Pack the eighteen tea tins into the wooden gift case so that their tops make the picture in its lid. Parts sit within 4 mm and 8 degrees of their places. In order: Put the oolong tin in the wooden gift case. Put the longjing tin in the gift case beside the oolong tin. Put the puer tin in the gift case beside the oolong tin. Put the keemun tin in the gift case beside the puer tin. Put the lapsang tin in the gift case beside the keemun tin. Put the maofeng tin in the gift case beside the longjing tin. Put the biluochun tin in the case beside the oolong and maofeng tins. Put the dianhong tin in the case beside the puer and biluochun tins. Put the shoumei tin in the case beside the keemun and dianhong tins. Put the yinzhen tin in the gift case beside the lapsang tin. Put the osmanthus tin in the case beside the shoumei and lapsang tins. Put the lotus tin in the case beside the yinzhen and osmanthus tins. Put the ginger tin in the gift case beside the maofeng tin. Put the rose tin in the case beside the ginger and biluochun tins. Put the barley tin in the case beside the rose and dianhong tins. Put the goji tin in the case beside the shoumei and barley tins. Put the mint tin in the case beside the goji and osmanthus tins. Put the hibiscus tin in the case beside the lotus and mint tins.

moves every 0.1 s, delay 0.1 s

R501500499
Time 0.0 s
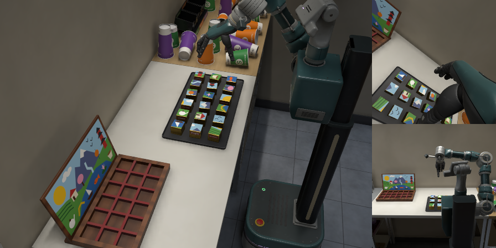C541 R527677541500600499403500525096t515488623i521606624m504606625r487607622l472604602e576641614

hold
Ri501500500r500489501l500498501
Ri502500500m501500500r500458494l502476507
Ri502500500m502500500r502437467l506446496
Rm502500500r503450448l507440468
Rl505462455
Rl501489465
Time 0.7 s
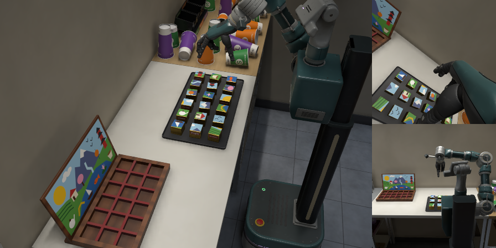C541 R527677541500600499403501526096t515488623i523605624m506606625r489543590l477549597e576641614

Rl500500486
Rr500501495l500501494
R501497499
R501490499e500491500
R501481498e500482499
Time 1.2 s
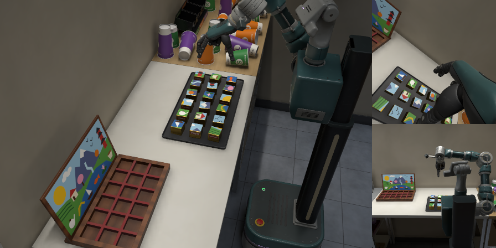C541 R527677542500600499403501526096t515488623i523606624m506606625r490540567l478538560e576641614

R501474498e500476499
R501474498e500477499
R501477499e499478500
R501484499e498480501
R501492499
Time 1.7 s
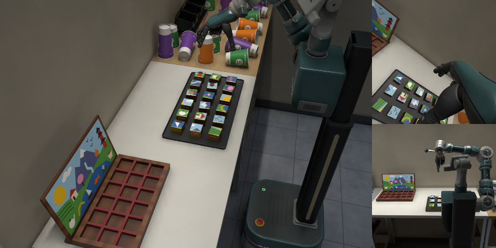C541 R527665541500600499403500526096t515488623i523606624m506606625r490540566l479539560e577631613

hold
hold
hold
hold
hold
B500502500
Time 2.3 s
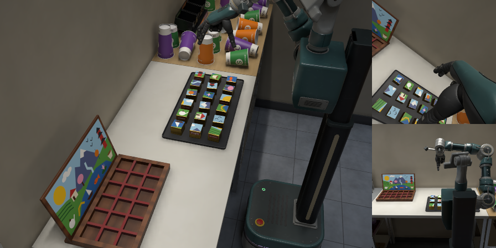C541 R527663541500600499403501526096t515488623i523606624m506606625r490540566l479539560e576628614

B500507500
B499514500
B499521500
B498528500
B498535500
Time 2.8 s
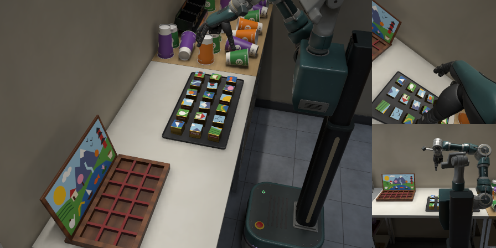C541 R525663536500600499403501525096t515488623i523606624m506606625r490540566l479539560e575628609

B498542500
B498547500
B497553500
B497557500
B497562499
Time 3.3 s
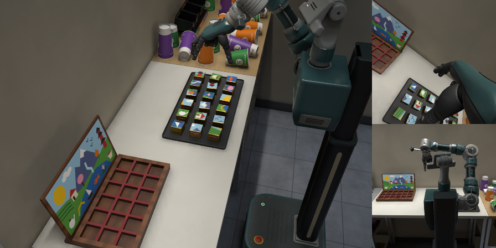C541 R521663513500600499403501526096t515488623i523606624m506606625r490540566l479539560e571628588

B497565499
B497568499
B496570500
B496572500
B496574500
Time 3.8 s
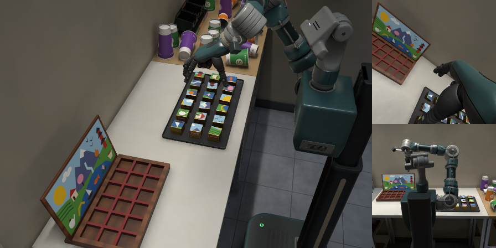C541 R514663481500600499403501526096t515488623i523606624m506606625r490540566l479539560e565628556

B496574500
B496573500
B496572500
B497570500
B497567500
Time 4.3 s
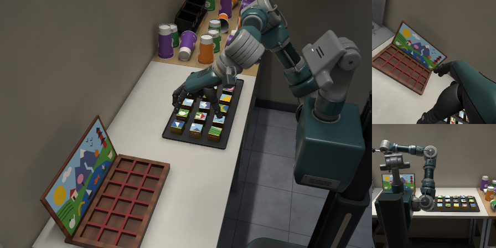C541 R507663444500600499403501526096t515488623i523606624m506606625r490540566l479539560e557628520

B497564500
B497560499
B497556499
B497550500
B497545500
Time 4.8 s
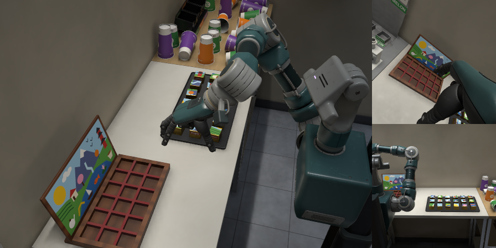C541 R500663414500600499403501526096t515488623i523606624m506606625r490540566l479539560e551628489

B498539500
B499532499
B499525500
B499518500
B499512500
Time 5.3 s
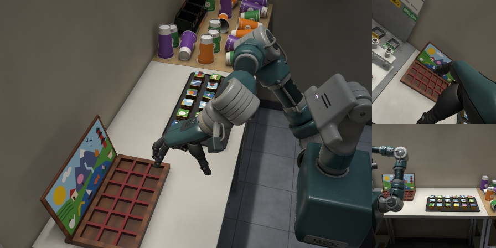C541 R497663397500600499403501526096t515488623i523606624m506606625r490540566l479539560e547628471

hold
hold
hold
hold
hold
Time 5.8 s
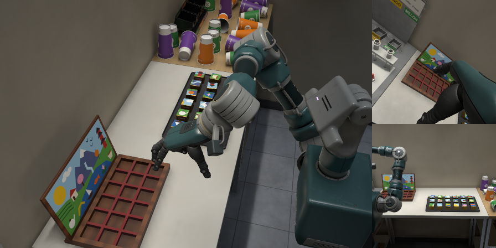C541 R497663396500600499403501526096t515488623i523606624m506606625r490540566l479539560e547628468

hold
hold
R501500499499500500500
R500501498497501499500
R499503498494503499500
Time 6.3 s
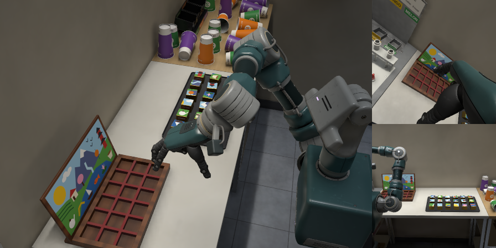C541 R497663396500600498403501526096t515488623i523606624m506606625r490540566l479539560e547628468

R499505497490504498500e500503507
R499506496487506497500e501503511
R498506495484507496500e500504512
R497507494480509494500e499507515
R496508494477511492500e499509518
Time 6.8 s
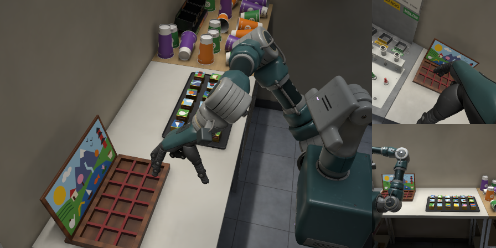C541 R496666393504597477407512534096t515488623i523606624m506606625r490540566l479539560e547630472

R496507494474514491500e499510520
R496505494471516489500e500511523
R496503494468519487500e501513525
R494502496466521484500e501515526
R492499498464524481500e502516527
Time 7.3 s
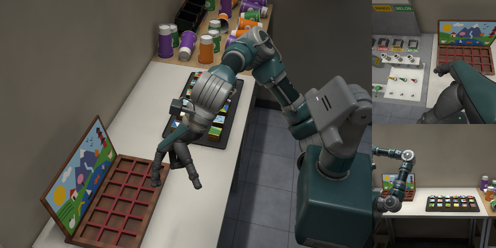C541 R494668389508573432424548543096t515488623i523606624m506606625r490540566l479539560e547635482

R489496501462526478500e504518528
R487494505460529474500e505520529
R484492510458531471500e506522530
R480491516457532468500e508523531
R476492524455533464500e510524531
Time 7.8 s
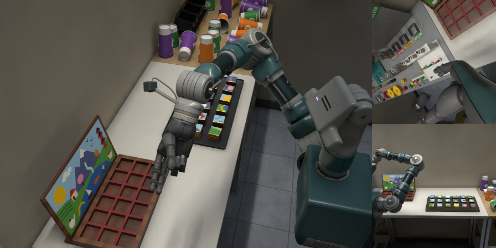C541 R486663391483513402474595517096t515488623i523606624m506606625r490540566l479539560e549643496

R472494532453534461500e512526531
R470497541452534459500e515527531
R468503549450534457500
R468509557448534456500
R469518564446534455500
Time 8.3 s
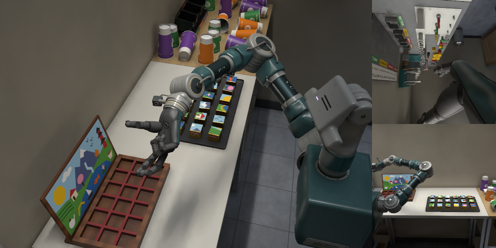C541 R468661413424476440526573437096t515488623i523606624m506606625r490540566l479539560e556655511

R472526571444534456500
R473532580441536458500
R473535588441538463500e523531521
R475538595443540469500e522526517
R481542599447543475500
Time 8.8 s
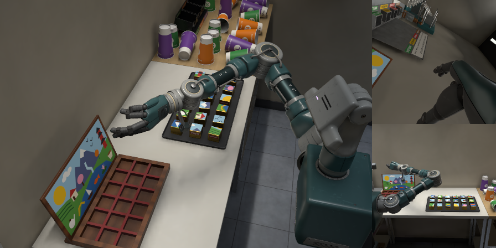C541 R453677455402518507488471405096t515488623i523606624m506606625r490540566l479539560e567670523

R491549600451545478500
R502553600455546481500e517518509
R509546602459547486500e516512507
R512529605464549491500e508505503
R515512605469551495500e501499500
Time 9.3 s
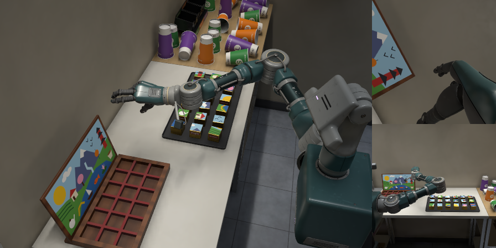C541 R454704508437568538424436487096t515488623i523606624m506606625r490540566l479539560e576679529

R521502599473550497500e498497499
R530499587476548498500e496495498
R537501574477545498500e496494498
R541501560478542498500e497494498
R543502548480539499500e496494498
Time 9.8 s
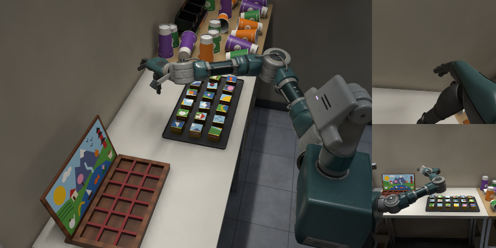C541 R469708553475589538447455572096t515488623i523606624m506606625r490540566l479539560e577678529

R543502536482536498500e496495498
R540501527483533498500e496496498
R536499519484529498500e496496498
R533500512486525498500e496495498
R529499507488522498500
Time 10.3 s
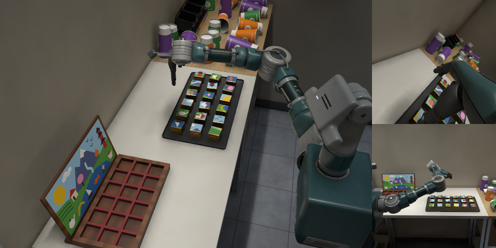C541 R492711568496599514502486599096t515488623i523606624m506606625r490540566l479539560e577676528

R525499504490519498500
R520498502492515498500
R516499500493511498500
R511499499495508499500
R507499498497505500500
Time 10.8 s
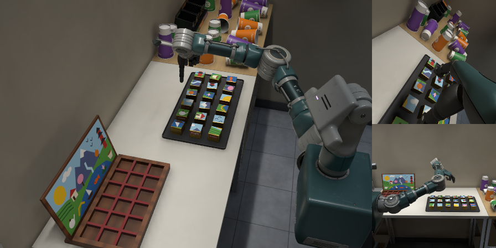C541 R501711569500600501525499597096t515488623i523606624m506606625r490540566l479539560e576675528

hold
hold
R501499499
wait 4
R502498498
hold
hold
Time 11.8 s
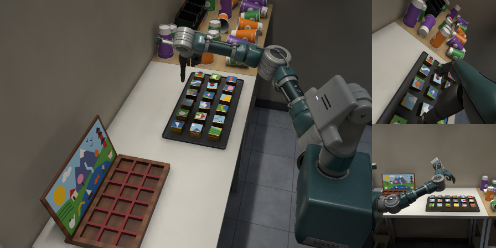C541 R502711569500600500528500596096t515488623i523606624m506606625r490540566l479539560e576675528

hold
Rt500502500i500495501m500498500
Rt500507501i500490501m500493500
Rt500512501i500486501m500488500
Rt500514501i501488500m500488500
Rt500512500i501489500m500488500
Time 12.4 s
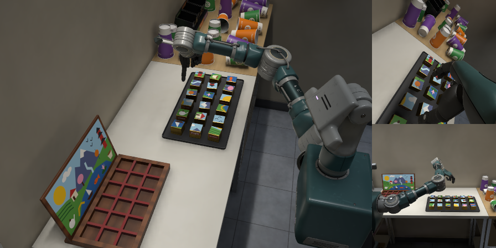C541 R503711569500600500528500596082t515497624i523593626m506597625r490540566l479539560e577675528

Rt500511500i500496500m500488500
Rt500506500i500495500m500495500
Rt500505500i500496500m500495500
Rt500503500i500498500m500499500
Rt500500499i500499500
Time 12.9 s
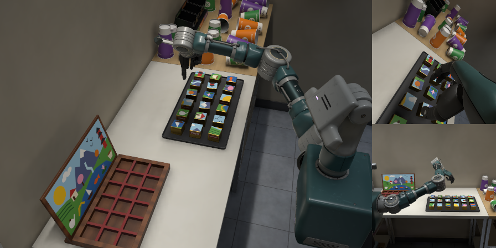C541 R502711569500600500528500596058t515511624i524583626m506584625r490540566l479539560e577675528

R501499498t500501500i500499500m500499500
Rt500506500i500496500m500496500r500500498l500501499
Rt500501501i500499500m500498500r500500499
Rt500499500r500500501
Rr500500501l501500501
R502502499i500501500
R502507499
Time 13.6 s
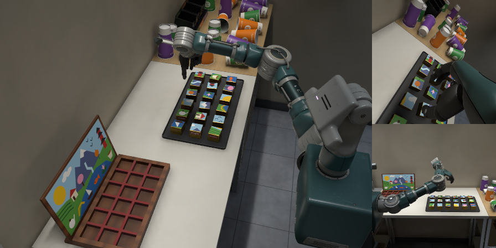C541 R503711569500600500528500596054t515512624i524581626m506582625r490540566l479539560e577675528

R502518499
R502529499500500499500e502507502
R502540499
R501544498
R501545498
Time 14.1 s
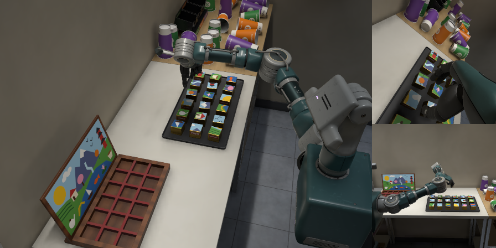C541 R503724569501600500528500596055t515512624i524582626m506582625r490540566l479539560e578678529

R501542499
R501534499
R501524499501501500500
R501512499
hold
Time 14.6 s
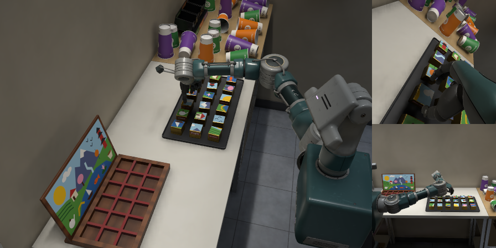C541 R503742569501600500529499596055t515512624i524582626m506582625r490540566l479539560e578685530

hold
hold
hold
R501506499
R501514499e498501499
R501517499
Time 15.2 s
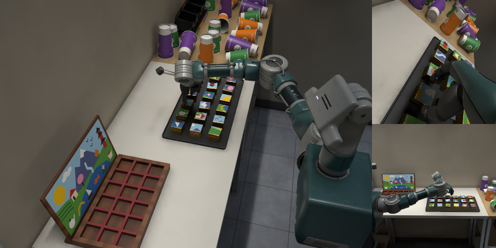C541 R503744569501600500529499596055t515512624i524582626m506582625r490540566l479539560e578686530

R500512499
R501506498
R501502498500501500500
hold
hold
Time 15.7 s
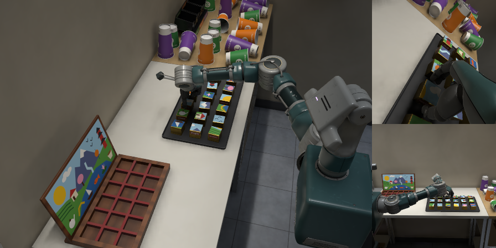C541 R503749569501600500530499596055t515512624i524582626m506582625r490540566l479539560e577686530

R501500499t500503500i500497500m500497500
R501502499t500505500i500495500m500495500
Rt500505500i500495500m500495500
Rt500504500i500495500m500495500
R500499499500500501500t500504500i500495500m500495500
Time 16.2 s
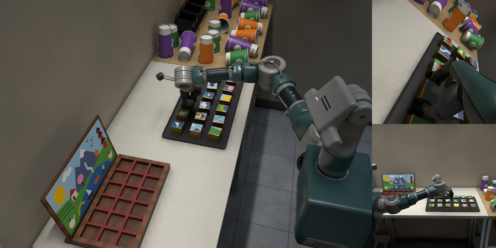C541 R504750569501600500530499595045t515516624i524577626m506577625r490540566l479539560e577687530

R501497499t500499500i500494500m500495500
R501490499t500503500i500499500m500499500
R501479497t501508499i499498499m500498499r500500498l500500498
R498466492500498500500t501514498i499497499m500497498r500500497
R494459484500496500500i499495499r500500497l500500497
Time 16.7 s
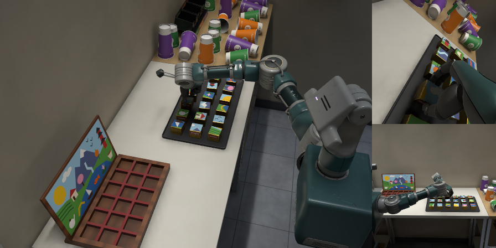C541 R503744569501600500530500596042t515517624i524574625m506575626r490540565l479539559e578686530

R486460470500491499500t500512498i500493499m500494498r500500497
R479469456501486499500r500500497l501500498e490486496
R472482443501482499500r500500497l501501498
R468493435501480499500m500494499r500500497l501501498
R467499432501478498500r500500497l500500498
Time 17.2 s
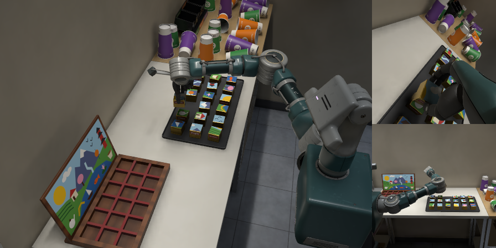C541 R494730550502600501509499600041t515518624i524574625m506575625r490540561l479540555e575680529

R466500431501478499500t501512498l500500498e473494489
R467499431501478499500r500501498l500500498e471493487
R467499430501478499500e468493484
R467499430501478499500e467495482
R467499431501478500500r499501499l500501499e466495479
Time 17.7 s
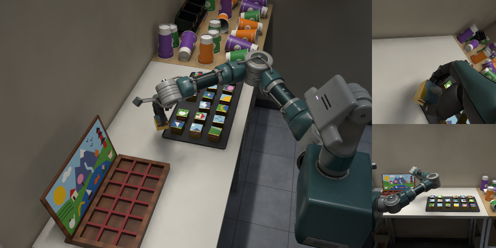C541 R476730516503600504471497596041t515518624i524574625m506575625r491541558l479540552e561677523

R467499431501478500500e465496476
R467500431501478500500e465499474
R467500431501478500500r500501499l500501499e465499471
R468502431501478500500e466501469
R468503431501478501500e467500466
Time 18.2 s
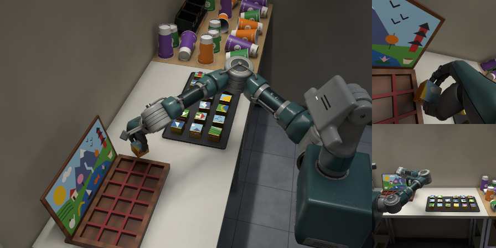C541 R459730482502600508437496578041t515518624i524574625m506575625r490542556l478542551e543675510

R467504431501478501500
R467505432502478501500
R468505432502478501500e471507459
R470506436501480501500e475506459
R472505441501481501500
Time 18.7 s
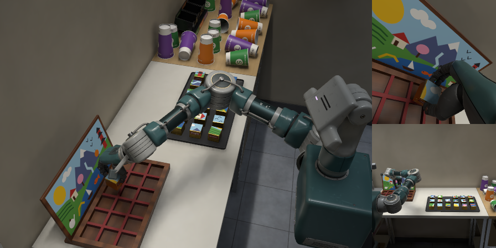C541 R442733449499599510413494548041t515518624i524574625m506575625r490542556l478542551e527676491

R477505451501484501500t502512499r500501500
R482504461501487502500
R488503474500492502500
R493501484500495501500
R497500493
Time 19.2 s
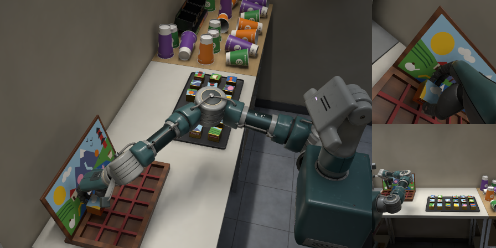C541 R432736428495599510404493527041t516518625i524574625m506574625r490543556l478542551e519680475

hold
hold
hold
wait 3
R500500500
hold
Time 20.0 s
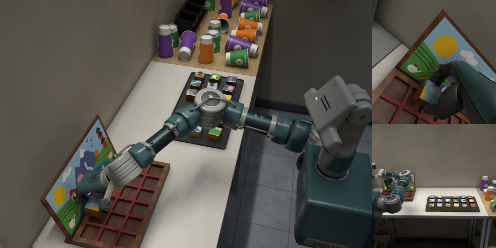C541 R431736427495599510404492526041t516518625i524574625m506574625r490543556l478542551e518681473

R501500499
hold
hold
R501507500500499499500
R502515501499499498500e499506500
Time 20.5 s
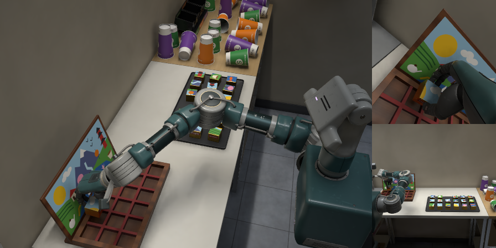C541 R431736427495599510404492526041t516518625i524574625m506574625r490543556l478542551e518681473

R502519501499500498500
R502516500
R503512496
R503507495
R503504496
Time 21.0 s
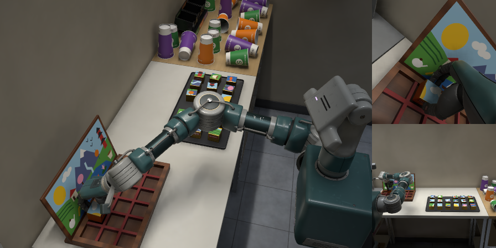C541 R432744427497600509404495526041t516518625i524574625m506574625r490543556l478542551e518684473

R502503499499500500500
R501504501496500501500t500512498
R501505503494499501500
hold
R502501500498500501500
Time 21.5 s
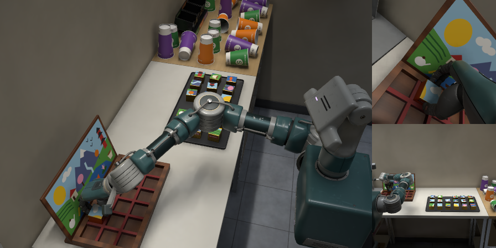C541 R432746427496600505403495526041t515518625i524574625m506574625r490543556l478542551e519686476

R501499498
hold
hold
R501501500499500500500t500506499i500497499m500497499
R501502501498500500500t500501500i500500501m500499500
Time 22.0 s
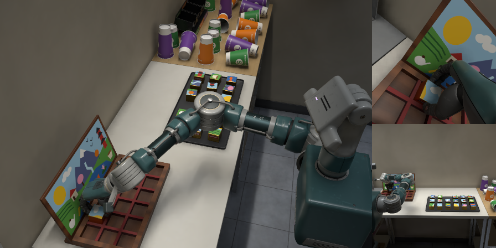C541 R432746428495600503404495526041t515518625i524574625m506574625r490543556l478542551e519686477

R502502500t500499500i500501500m500501500
R503499499t500499500i500502500m500502500
R503491499t500498500i500502500m500502500
R503483501t500497500i500503500m500503500
R508475508500502501500
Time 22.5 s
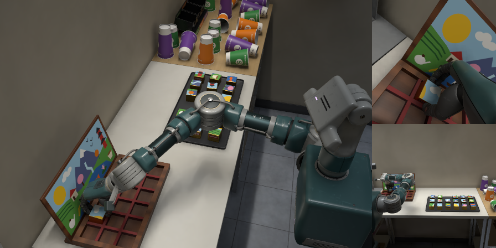C541 R433746428496600501404495526046t515516625i524577626m506577625r490543556l478542551e519687478

R515474518500506500500r500498503l500499503e509484517
R526480533500511500500t500500499r500497504e515484528
R535490545500515499500t500501500r500498506l501498506e521486536
R542497555500517499500i499500500l500499503
R545499560500519499500l500500503
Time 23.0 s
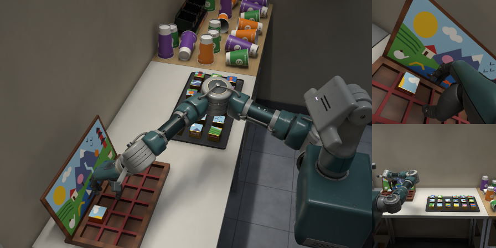C541 R442736440495600502408495538050t515514624i524579626m506579625r490540560l478541555e526679490

R547501563500520498500r500500502l500500502e536499545
R548501563500520498500r500500502e539498542
R548500563500520498500r500500502e542497539
R548500563500520499500r500500502l500500501e545500537
R548500563500521499500e547503534
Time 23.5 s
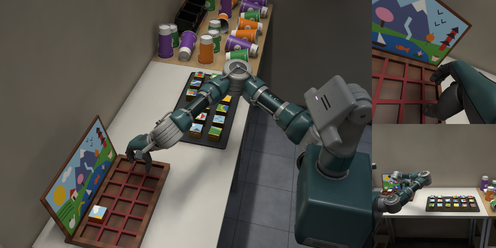C541 R465736471497600502425496567049t515514625i523579626m506579625r490540564l478540558e545678512

R548500563500521499500e549506531
R548501563500520498500l501499501e550508527
R548501564500520498500e553508524
R548500563500520499500e554509520
R548501563500521499500e553511516
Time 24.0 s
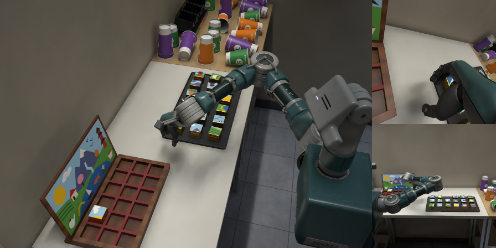C541 R489736503499600502453497588049t515514625i523579626m506579625r490540566l479539560e570680527

R548503563500520499500e552514512
R548504563500520499500e553514509
R548504563500520499500e549514505
R548505563500520499500e546514502
R548506563500520499500e541513499
